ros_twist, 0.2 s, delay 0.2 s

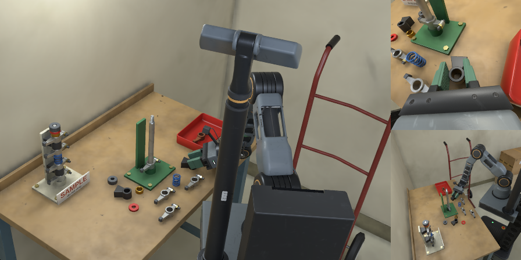R 427 231 33, 2 89 -46, 100 -3 -2, 31. Base. Camera -984 293 1202, 81 -4 -59, 2 -100 8

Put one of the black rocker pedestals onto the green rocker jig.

twist: {linear: {x: -0.005, y: 0.024, z: 0.148}, angular: {x: 0.00, y: 0.00, z: -0.09}}
gripper: {position: 0.000}
cmd_vel: {linear: {x: 0.000, y: 0.000}, angular: {z: 0.00}}
